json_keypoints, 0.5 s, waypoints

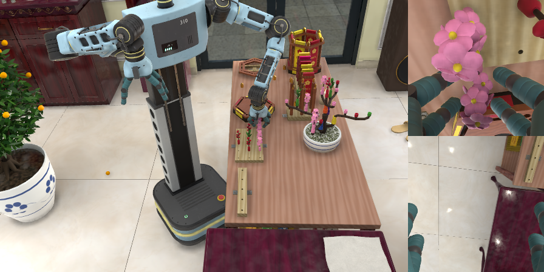R 455 -287 569, 0 0 -100, 47 88 0, 112, tips 19 -66 131, 19 66 131, -19 66 131, -19 -66 131. L 265 310 57, -21 21 -95, -72 -69 0, 32, tips 19 24 131, 19 -24 132, -19 -24 132, -19 24 132. Base. Camera 1416 -566 1197, -69 34 -64, 51 86 -9
{"right": {"points": [455.3, -287.1, 689.4, 423.8, -345.0, 569.4, 486.2, -229.0, 569.3], "thumb": [18.6, -65.9, 131.1], "index": [18.6, 65.7, 131.2], "middle": [-18.6, 65.7, 131.2], "ring": [-18.6, -65.7, 131.2]}, "left": {"points": [289.8, 284.0, 171.2, 246.3, 291.6, 56.7, 283.6, 327.5, 56.6], "thumb": [18.6, 24.2, 131.1], "index": [18.6, -23.8, 131.6], "middle": [-18.6, -23.7, 131.6], "ring": [-18.6, 23.9, 131.6]}, "base": [0.0, 0.0, 0.000]}

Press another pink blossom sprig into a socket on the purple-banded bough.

{"right": {"points": [455.1, -287.1, 689.4, 423.6, -344.9, 569.5, 486.1, -229.0, 569.4]}, "left": {"points": [289.1, 283.8, 157.5, 252.8, 297.9, 42.8, 276.4, 320.7, 42.8], "thumb": [18.6, 14.7, 131.1], "index": [18.6, -12.8, 131.6], "middle": [-18.6, -12.7, 131.6], "ring": [-18.6, 13.0, 131.6]}}
